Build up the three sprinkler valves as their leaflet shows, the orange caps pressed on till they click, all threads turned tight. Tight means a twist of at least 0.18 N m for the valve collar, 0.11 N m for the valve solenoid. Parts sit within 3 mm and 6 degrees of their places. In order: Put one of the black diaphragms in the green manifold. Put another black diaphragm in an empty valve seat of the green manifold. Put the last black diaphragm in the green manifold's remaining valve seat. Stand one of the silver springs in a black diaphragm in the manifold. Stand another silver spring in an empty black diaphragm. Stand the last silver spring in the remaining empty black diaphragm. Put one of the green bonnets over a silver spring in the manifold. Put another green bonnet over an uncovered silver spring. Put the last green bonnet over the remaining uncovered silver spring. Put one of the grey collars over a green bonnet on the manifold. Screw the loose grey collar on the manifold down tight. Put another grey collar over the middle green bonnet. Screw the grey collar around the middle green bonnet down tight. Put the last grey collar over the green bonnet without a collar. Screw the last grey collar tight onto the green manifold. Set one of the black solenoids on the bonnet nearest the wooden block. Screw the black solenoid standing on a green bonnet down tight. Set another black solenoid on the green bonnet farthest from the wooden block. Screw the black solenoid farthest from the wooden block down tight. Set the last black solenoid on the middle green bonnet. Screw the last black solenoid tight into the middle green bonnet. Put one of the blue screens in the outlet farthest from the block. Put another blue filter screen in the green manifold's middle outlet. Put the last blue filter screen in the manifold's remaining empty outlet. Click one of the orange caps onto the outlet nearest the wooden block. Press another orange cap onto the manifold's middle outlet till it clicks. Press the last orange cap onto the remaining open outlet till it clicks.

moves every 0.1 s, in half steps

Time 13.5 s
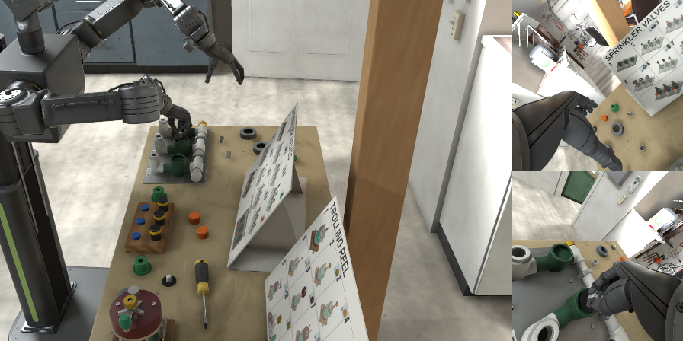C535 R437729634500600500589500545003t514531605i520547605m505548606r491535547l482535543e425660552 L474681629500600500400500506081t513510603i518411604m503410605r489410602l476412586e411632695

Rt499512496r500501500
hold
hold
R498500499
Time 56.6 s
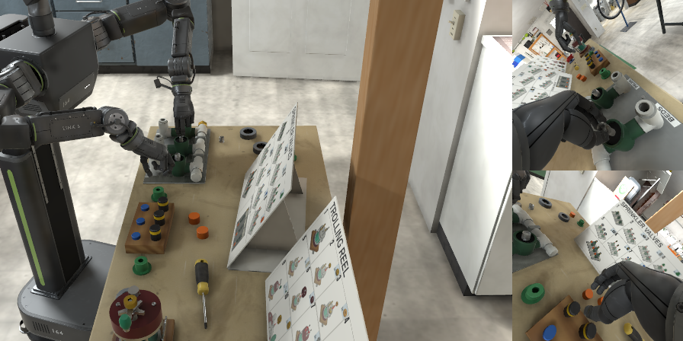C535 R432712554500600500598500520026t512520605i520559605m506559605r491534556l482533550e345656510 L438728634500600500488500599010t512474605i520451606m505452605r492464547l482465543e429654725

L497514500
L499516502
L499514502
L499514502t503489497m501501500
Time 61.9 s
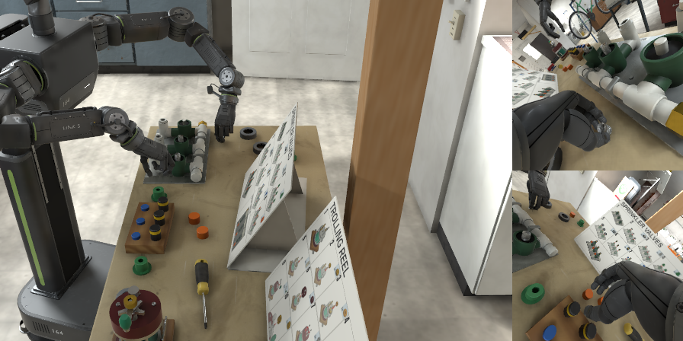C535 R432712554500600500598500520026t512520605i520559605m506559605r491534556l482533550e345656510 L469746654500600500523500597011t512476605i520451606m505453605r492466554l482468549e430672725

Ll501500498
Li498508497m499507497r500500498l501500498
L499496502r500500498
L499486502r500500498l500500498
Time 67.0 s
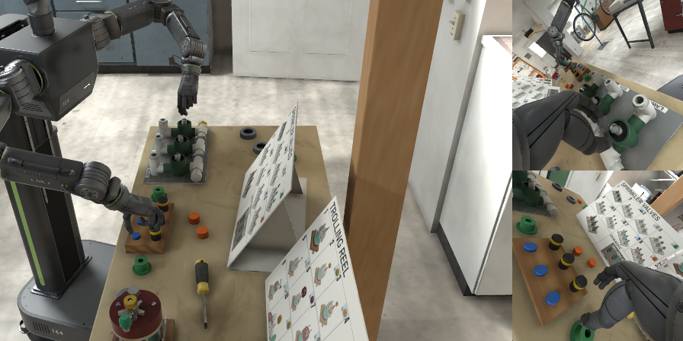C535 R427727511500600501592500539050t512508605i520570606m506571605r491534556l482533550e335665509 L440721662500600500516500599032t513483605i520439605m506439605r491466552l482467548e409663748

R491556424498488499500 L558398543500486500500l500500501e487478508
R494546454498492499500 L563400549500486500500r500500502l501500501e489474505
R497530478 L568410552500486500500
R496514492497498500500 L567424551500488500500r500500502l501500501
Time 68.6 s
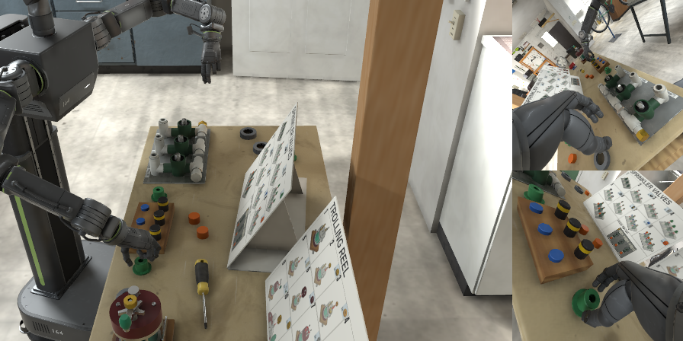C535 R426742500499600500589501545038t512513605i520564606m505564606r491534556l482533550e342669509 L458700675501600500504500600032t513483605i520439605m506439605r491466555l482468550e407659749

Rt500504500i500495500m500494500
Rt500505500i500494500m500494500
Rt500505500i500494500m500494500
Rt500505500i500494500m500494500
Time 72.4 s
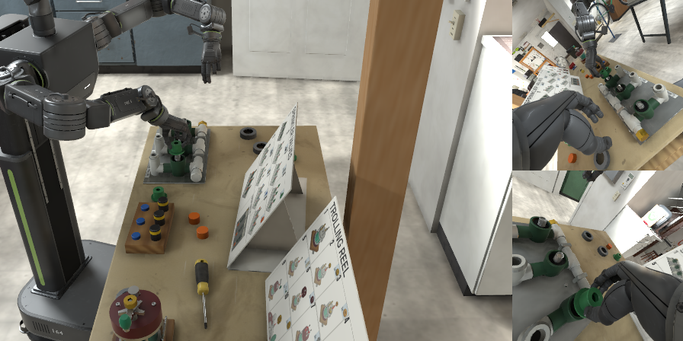C535 R438723607500600499589500545025t512519604i520557605m505555605r492535547l482535543e386658530 L458700675501600500504500600032t513483605i520439605m506439605r491466555l482468550e407659749

hold
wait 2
R498500496
hold
hold
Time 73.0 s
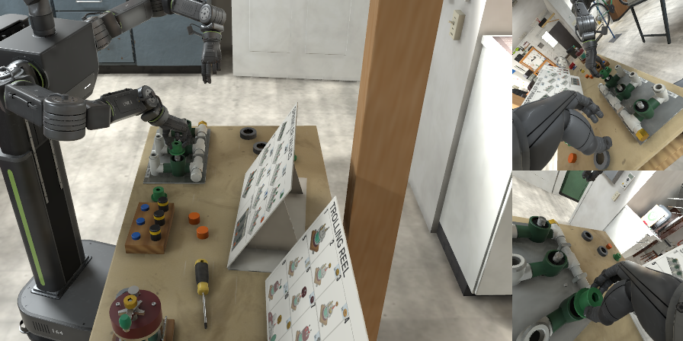C535 R438723607500600500589500545025t512519604i520557605m505555605r492535547l482535543e386658530 L458700675500600500504500600032t513483605i520439605m506439605r491466555l482468550e407659749

R497498498
R497498498
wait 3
R496502499
R496506499
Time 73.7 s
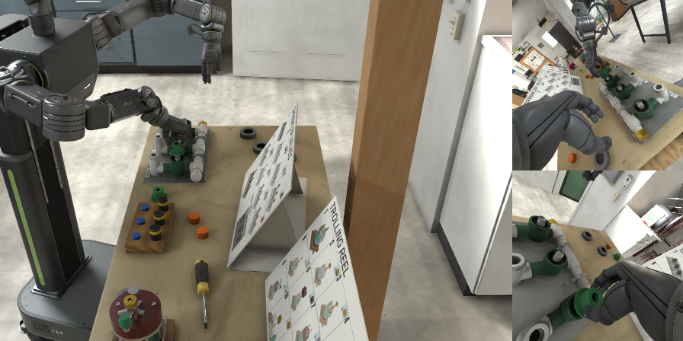C535 R438724606500600500589500545025t512519604i520557605m505555605r492535547l482535543e385658530 L458700675500600500504500600032t513483605i520439605m506439605r491466555l482468550e407659749

R496510499
R497512500
R497514500
R497514500i498489497m501493498r500501500
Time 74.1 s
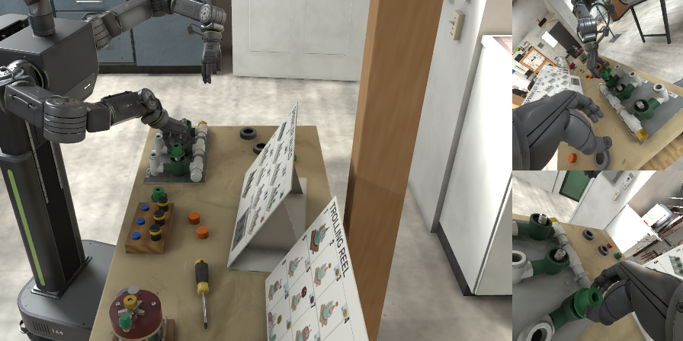C535 R438726606500600500589500545025t512519604i520557605m505555605r492535547l482535543e386660530 L458700675500600500504500600032t513483605i520439605m506439605r491466555l482468550e407659749

R497514498
R497514498
R497514498
R497514500
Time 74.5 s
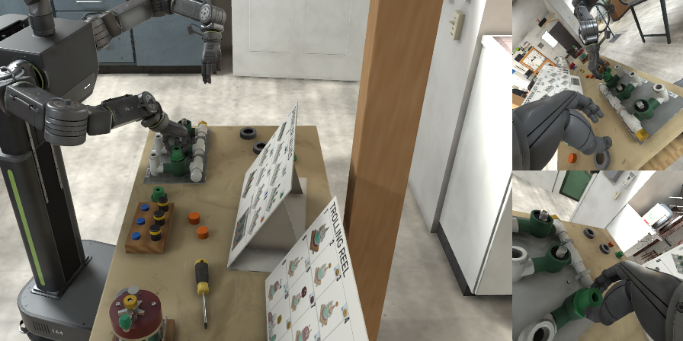C535 R438728606500600500589500545025t512519604i520556605m506556606r492536547l482535543e386662530 L458700675500600500504500600032t513483605i520439605m506439605r491466555l482468550e407659749

R497510500
R497506500
hold
hold
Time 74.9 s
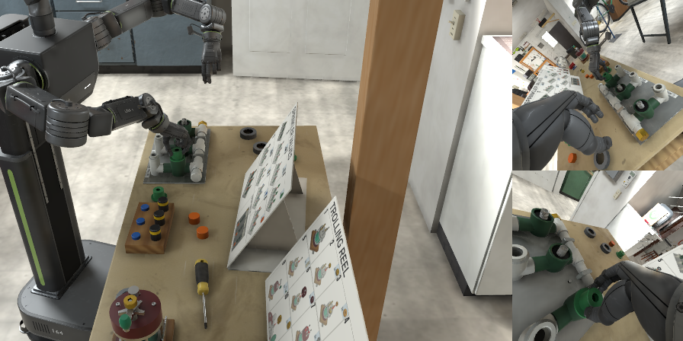C535 R438729607500600500589500545025t512519604i520556605m506556606r492536547l482535543e386663530 L458700675500600500504500600032t513483605i520439605m506439605r491466555l482468550e407659749

hold
Rt503516496i498491497
R497500498502498501500t502508499i499495499m500496499
R497498498502496501500t500499500i501500500m500500501
Ri501501500m500501500
Rt500499500i500502500m500502500
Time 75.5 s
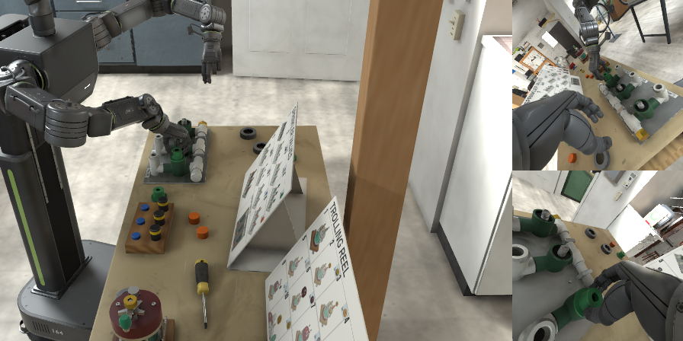C535 R438729606500600500589500546028t512517605i520558606m506557606r492536547l482535543e386662530 L458700675500600500504500600032t513483605i520439605m506439605r491466555l482468550e407659749

R498496499t500498500i499502500m500502499
R498492499t500497500i499503500m500503500
R498480499t500492500i500509500m500511500r500500502l500500502
R497468498t501491500i500511500m500512500r500498505l500498504e497474500
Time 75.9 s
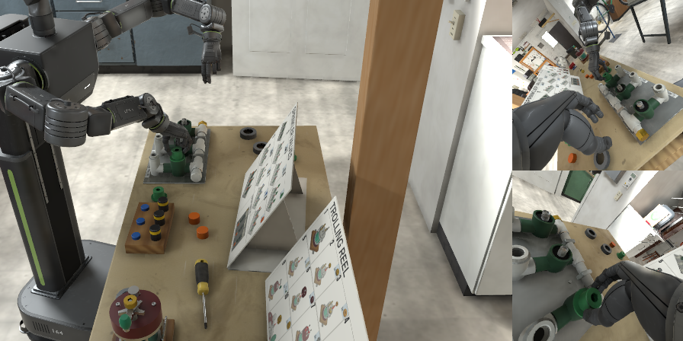C535 R438728606500600500588500547036t512514605i520562606m506562606r492536548l482535543e386662530 L458700675500600500504500600032t513483605i520439605m506439605r491466555l482468550e407659749

R490448483t501494500m499509499r500499503l500499503
R483436463r500498503l501498504
R472454430r500498503
R462486400500502500500
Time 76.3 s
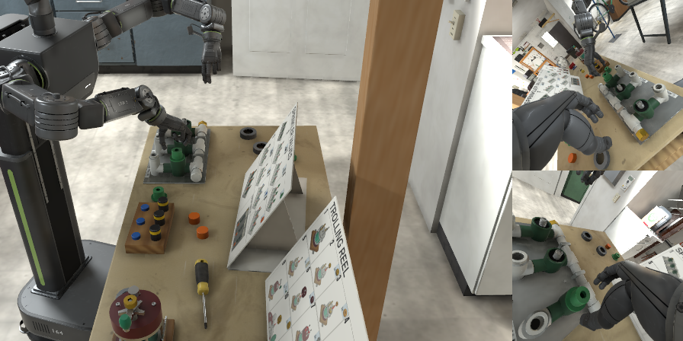C535 R436720602500600500588500547050t513508605i520571606m505571605r492534553l482533548e380656526 L458700676500600500504500600032t513483605i520439605m506439605r491466555l482468550e407659749

R456522381r500500502l500500502e398512433
R455546378500502500500e398524440
R457566389r500501501e408534453
R463576406500502500500e423540463
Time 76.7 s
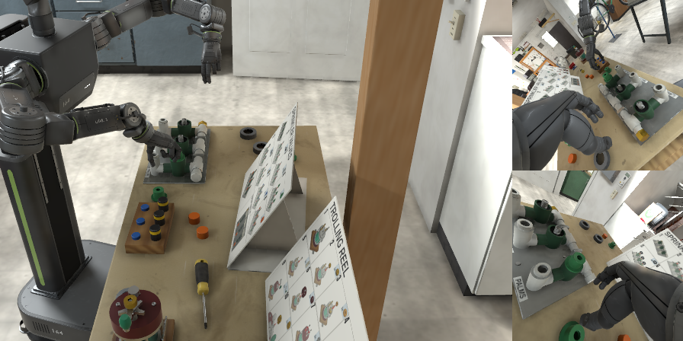C535 R430725583500600500589500546051t513508605i520571606m505571605r492533555l482533550e364659516 L458700675500600500504500600032t513483605i520439605m506439605r491466555l482468550e407659749

R471570434e451536479
R482556460
R490534480
hold
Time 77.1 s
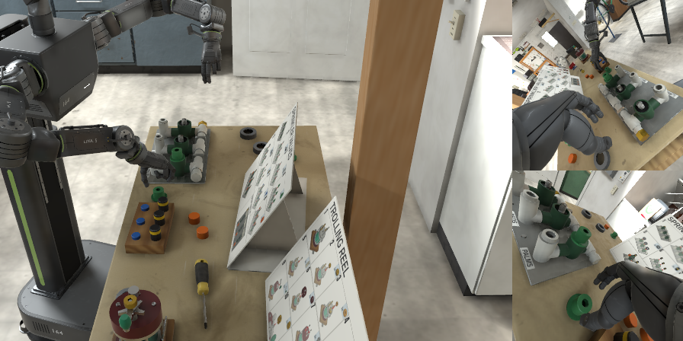C535 R426735575500600501589500545051t513508605i520571606m505571605r492534555l482533550e357664513 L458700675500600500504500600032t513483605i520439605m506439605r491466555l482468550e407659749

hold
hold
R499500502
hold
R499502502t500503500i500498500m500497500
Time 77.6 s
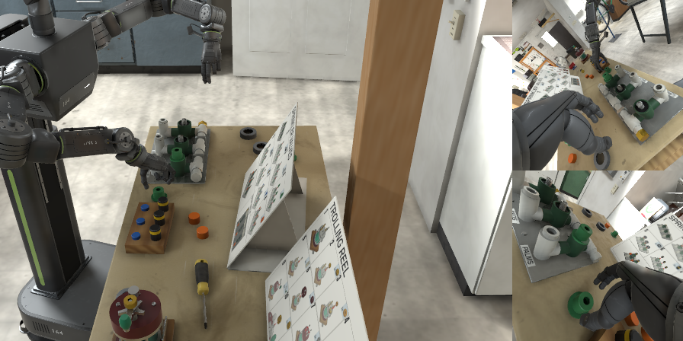C535 R426736574500600500589500545050t513508605i520571606m505571605r492534555l482533550e357664513 L458700675500600500504500600032t513483605i520439605m506439605r491466555l482468550e407659749

R499512502t500505500i500496500m500495500
R498522503i500496500
R499534502t500505500i500495500m500495500
R499540502t500504500i500495500m500495500
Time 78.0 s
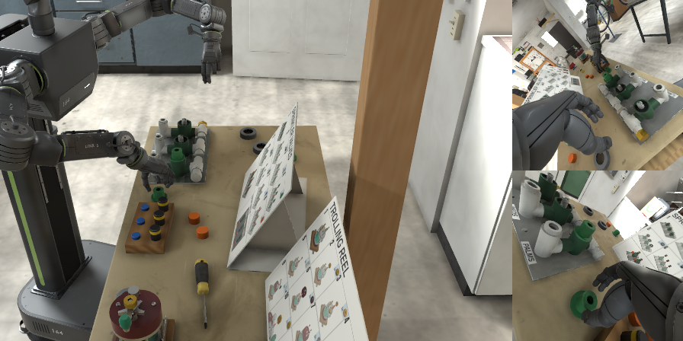C535 R426740575500600500589500545039t513513605i520565606m505565605r492534555l482533550e358666513 L458700675500600500504500600032t513483605i520439605m506439605r491466555l482468550e407659749

R497532500t500504500i500495500m500495500
Rt500504500i500494500m500495500
Rt500504500i500494500m500495500
Rt500504500i500494500m500495500
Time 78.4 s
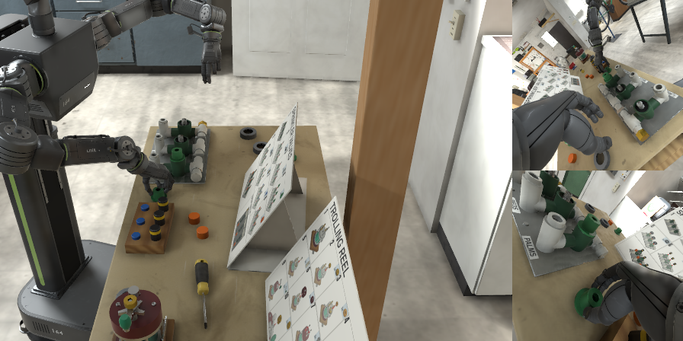C535 R426743575500600500589500545029t513517605i520558606m505559605r492534555l482533550e359668513 L458700675500600500504500600032t513483605i520439605m506439605r491466555l482468550e407659749

Rt500505500i500494500m500495500
Rt500501500i500498500m500499500
Rt500507499i500497499m500498499l500500499
Rt501514497i499495498m500496498r500500498l500500498
Rt501517496i499493498m500494498
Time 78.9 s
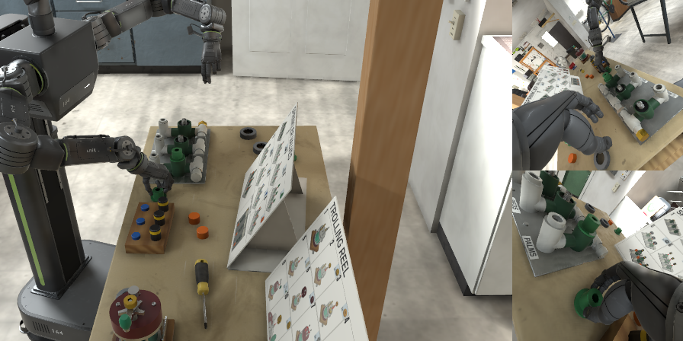C535 R426743575500600500589500545026t513518605i520556606m505557605r492534555l482533549e359668513 L458700675500600500504500600032t513483605i520439605m506439605r491466555l482468550e407659749

Ri499493498m500493498r500500497l501500498
Rt501516496i499491498m500492498l501501498
R499488502r500500498
R499472504m500492497r500500498l500500498
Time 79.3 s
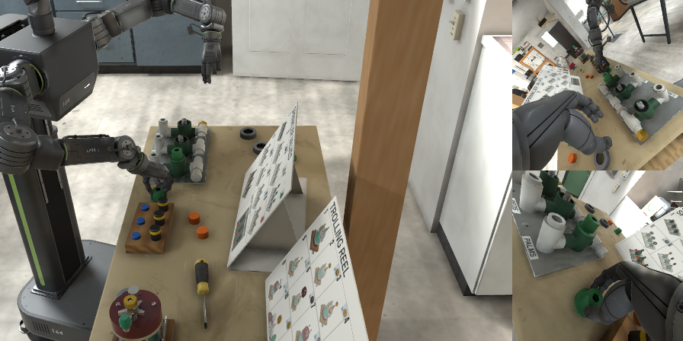C535 R426742575500600500589500545025t513519605i520556606m505557605r492534551l483534547e359668513 L458700675500600500504500600032t513483605i520439605m506439605r491466555l482468550e407659749

R501442516
R505416531r500500498l500500498e514456508
R507402555
R512400575t502516496r499501498l500500498
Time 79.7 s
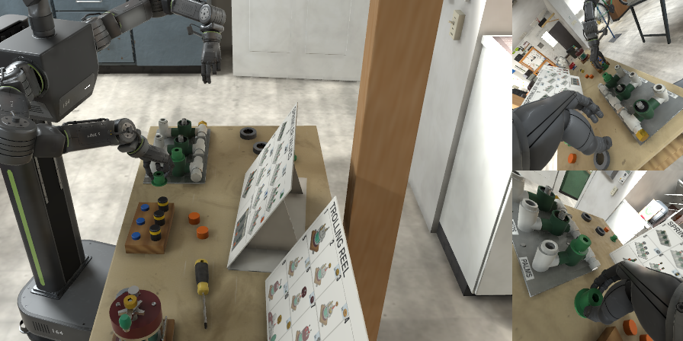C535 R428730580500600500589500545025t513519605i520556606m505557605r492534549l482534545e360663514 L458700675500600500504500600032t513483605i520439605m506439605r491466555l482468550e407660749

R516408593
R518420607
R519434616
R521446624r500501499l500501499e603464576
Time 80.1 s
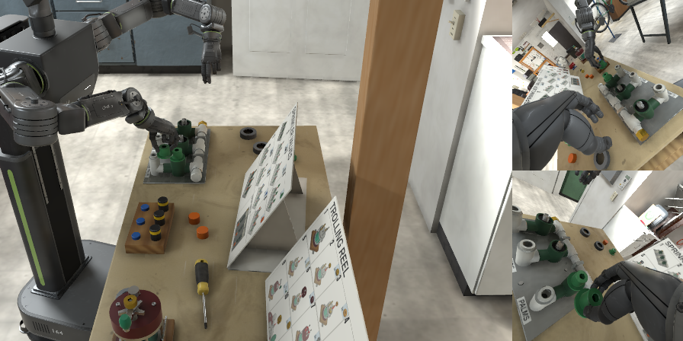C535 R431717597500600500589500545025t513519605i520556606m505557605r491535548l482533543e372656521 L458700675500600500504500600032t513483605i520439605m506439605r491466555l482468550e407660749

R520458629500500500500e605468587
R522470633e602472595
R522488633
R520504631
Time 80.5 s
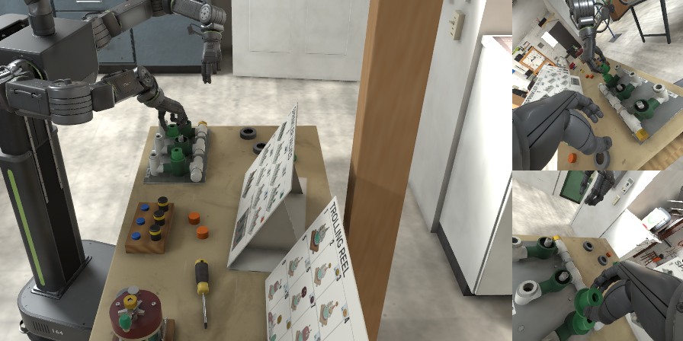C535 R435713618499600499589501545025t513519605i520556606m505557605r491535547l482534543e389651535 L458700675500600500504500600032t513483605i520439605m506439605r491466555l482468550e407659749

R518528617
R515548601
R510554567
R504550538e526532539
